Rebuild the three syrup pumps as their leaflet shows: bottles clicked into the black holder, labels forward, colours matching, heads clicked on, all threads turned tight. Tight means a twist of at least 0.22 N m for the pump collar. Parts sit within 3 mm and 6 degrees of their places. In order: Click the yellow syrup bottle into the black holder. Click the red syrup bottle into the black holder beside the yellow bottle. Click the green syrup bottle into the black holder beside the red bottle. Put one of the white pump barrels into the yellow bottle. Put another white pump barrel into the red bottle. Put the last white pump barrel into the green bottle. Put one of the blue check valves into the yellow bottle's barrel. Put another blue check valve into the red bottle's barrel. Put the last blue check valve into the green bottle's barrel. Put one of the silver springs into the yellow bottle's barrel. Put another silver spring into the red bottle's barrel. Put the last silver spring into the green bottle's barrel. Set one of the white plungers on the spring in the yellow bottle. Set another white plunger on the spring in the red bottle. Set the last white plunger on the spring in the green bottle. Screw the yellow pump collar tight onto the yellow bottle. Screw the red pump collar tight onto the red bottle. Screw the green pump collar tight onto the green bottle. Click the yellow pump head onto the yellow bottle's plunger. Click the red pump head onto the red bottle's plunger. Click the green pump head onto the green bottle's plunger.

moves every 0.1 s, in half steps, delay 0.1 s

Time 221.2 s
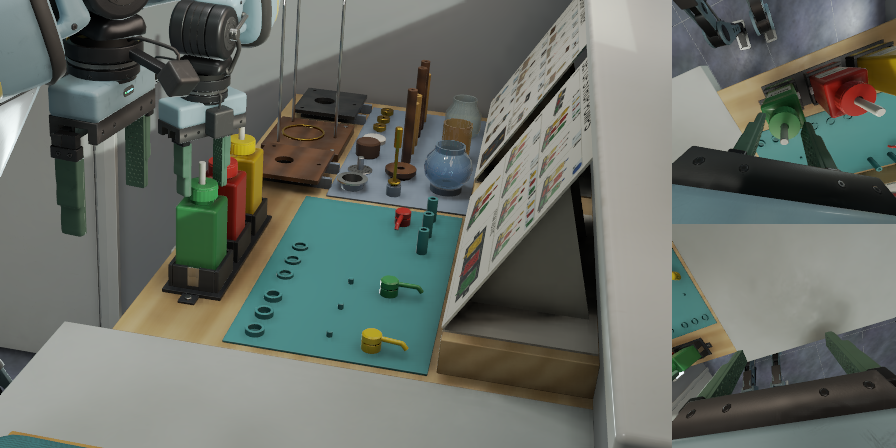C525 R453603475499600500471500404110e394572430 L465642576500600500563500578050e478576651

L500500500500386500500
L500500500500388500500e497484498
L500500500500388500500
L500498500500388500500
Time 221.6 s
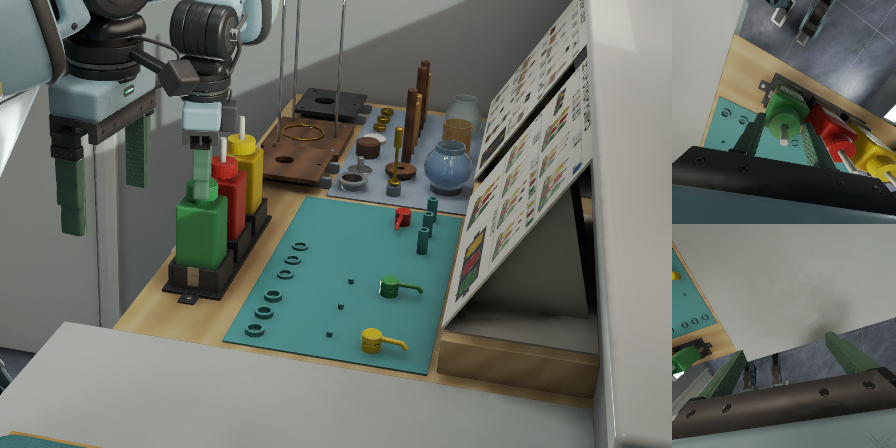C525 R453603475499600500471500404110e394572430 L465642576501600499473501596050e478574651

L499500502500388500500e497488498
L500500500500388500500
L500500500502388501500
L500500500502388501500e498484496
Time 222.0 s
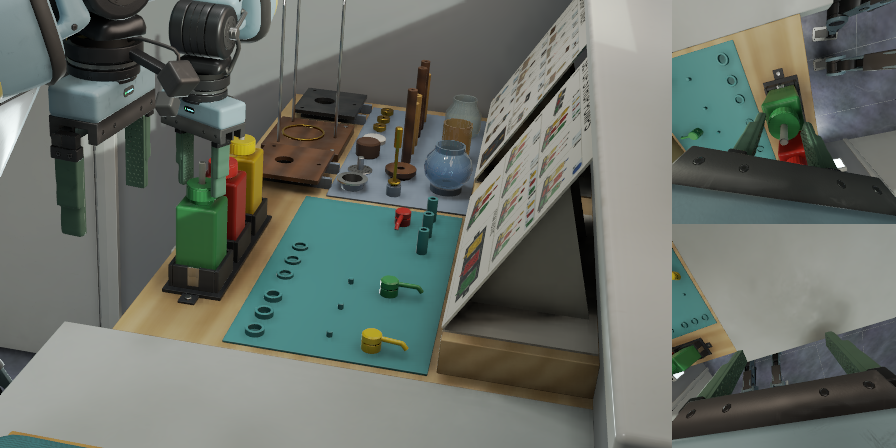C525 R453603475499600500471500404110e394572430 L465642576501600499416501553050e477572651

L500500500500388500500
L500500500500388500500
L500500500500388500500e497486498
L500500500500388500500
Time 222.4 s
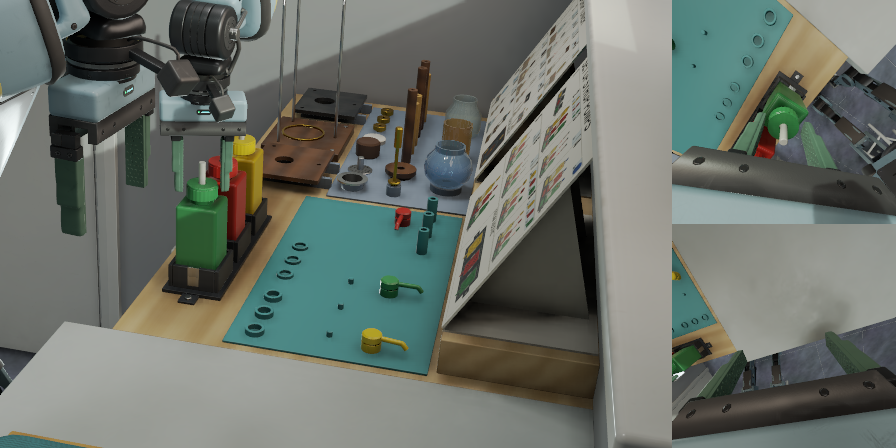C525 R453603475499600500471500404110e394572430 L465642576500600500404500473050e477570651

L500500500500388500500
L500500500500388500500e497486498
L500500500500388500500
L500500500500404500500
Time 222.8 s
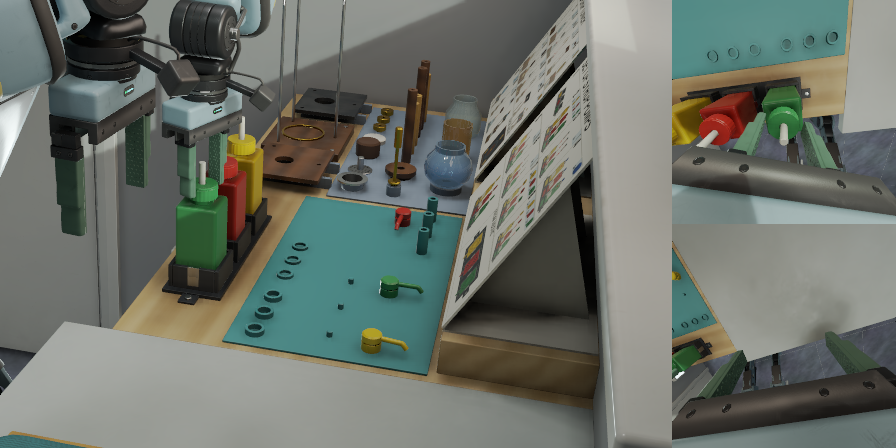C525 R453603475499600500471500404110e394572430 L465642576501600500466500406050e476566650

L500500500500426500481e497488498
L500500500500456500500
L500500500
hold
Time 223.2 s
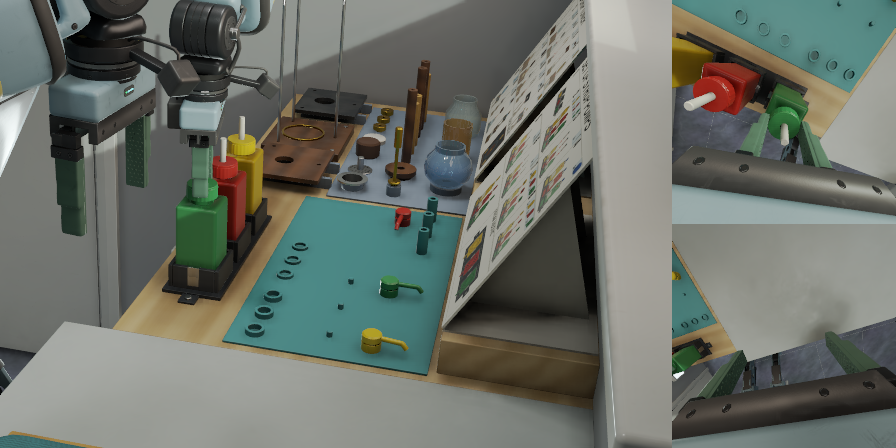C525 R453603475499600500471500404110e394572430 L465642576501600500501500400041e475564649

hold
L498500499500520500500
L498500499500548500500
L498500499499576502500
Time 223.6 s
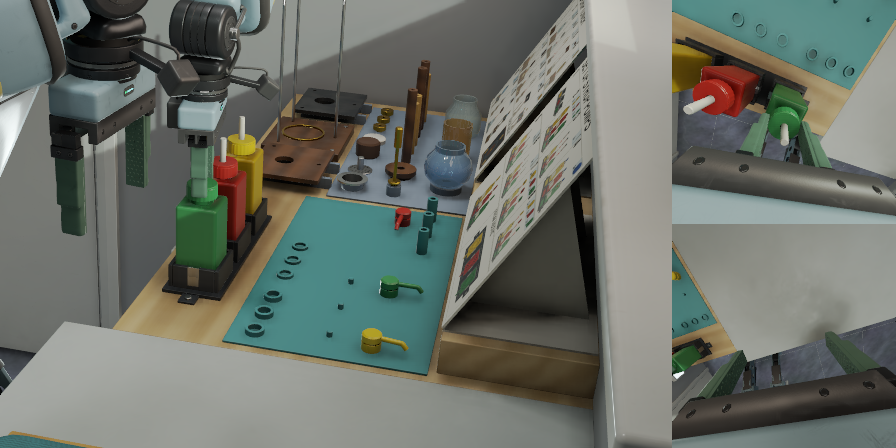C525 R453603475499600500471500404110e394572430 L465642576501600500485500401041e476565650

L498500499499598502500e502512504
L498500499500610500500
L498500499500614500500e503512502
L500500500500612500500
